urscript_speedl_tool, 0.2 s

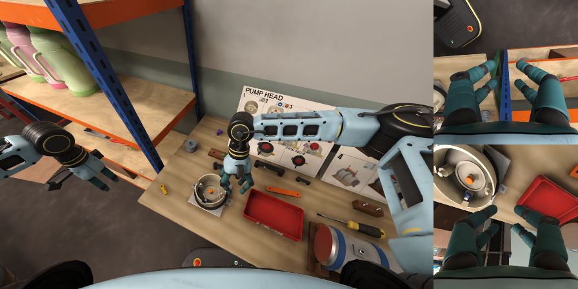R 63 473 205, -1 95 -32, 100 2 3, 25, tips 19 -21 131, 19 21 131, -19 20 131, -19 -20 131. L -386 473 226, 0 100 0, -87 0 48, 32, tips 19 24 131, 19 -24 131, -19 -24 131, -19 24 131. Base. Camera 599, 0 77 64, 100 0 0

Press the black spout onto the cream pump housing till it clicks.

speedl(in_tool([0.036, 0.203, 0.029, -0.20, 0.21, -0.64]), a=5) # right
rq_move(197) # right
set_thumb([0.000, 0.000, 0.000]) # right
set_index([0.000, 0.000, 0.000]) # right
set_middle([0.000, 0.000, 0.000]) # right
set_ring([0.000, 0.000, 0.000]) # right
speedl(in_tool([0.000, 0.000, 0.000, 0.00, 0.00, 0.00]), a=5) # left
rq_move(182) # left
set_thumb([0.000, 0.000, 0.000]) # left
set_index([0.000, 0.000, 0.000]) # left
set_middle([0.000, 0.000, 0.000]) # left
set_ring([0.000, 0.000, 0.000]) # left
set_base([0.000, 0.000, 0.00])
